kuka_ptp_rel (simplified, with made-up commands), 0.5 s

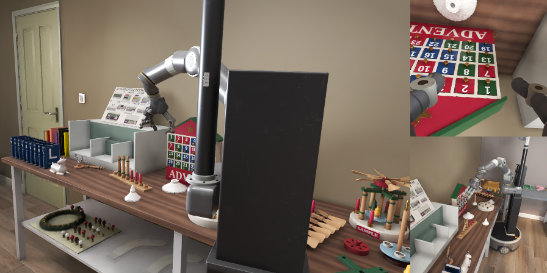R joints -57 49 -1 54 -48 81 -36, 570 570 323, 43 -9 -90, 21 98 1, 88, tips 0 -57 176, 30 125 157, 0 55 178, -30 125 157. Torso joints 795. Base. Camera -684 -17 517, 95 27 -16, 28 -96 5

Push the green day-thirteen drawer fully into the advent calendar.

PTP_REL {A1 0.40, A2 -7.14, A3 -0.50, A4 -0.87, A5 -0.15, A6 11.64, A7 -7.27}
GRIP(89.4)
